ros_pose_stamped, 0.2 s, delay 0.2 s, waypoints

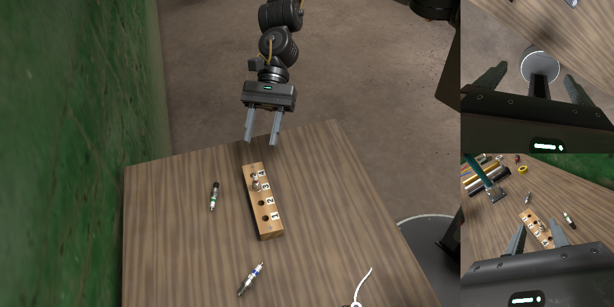R 452 -326 137, 66 57 -49, 65 -76 0, 45. L 366 125 220, 0 0 -100, 0 -100 0, 110. Base. Camera 716 167 718, -24 -63 -74, -86 50 -14
right_pose: {position: {x: 0.4524, y: -0.3256, z: 0.1366}, orientation: {x: -0.810, y: -0.301, z: -0.472, w: 0.176}}
right_gripper: {position: 0.0451}
left_pose: {position: {x: 0.3662, y: 0.1245, z: 0.2199}, orientation: {x: 1.000, y: 0.001, z: 0.000, w: 0.000}}
left_gripper: {position: 0.1100}
base: {forward: 0.0000, left: 0.0000, turn_left: 0.000}

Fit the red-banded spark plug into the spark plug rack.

right_pose: {position: {x: 0.4499, y: -0.3285, z: 0.1456}, orientation: {x: -0.810, y: -0.301, z: -0.469, w: 0.182}}
left_pose: {position: {x: 0.3666, y: 0.1247, z: 0.2190}, orientation: {x: 1.000, y: 0.001, z: 0.000, w: 0.000}}
base: {forward: 0.0004, left: 0.0000, turn_left: 0.001}
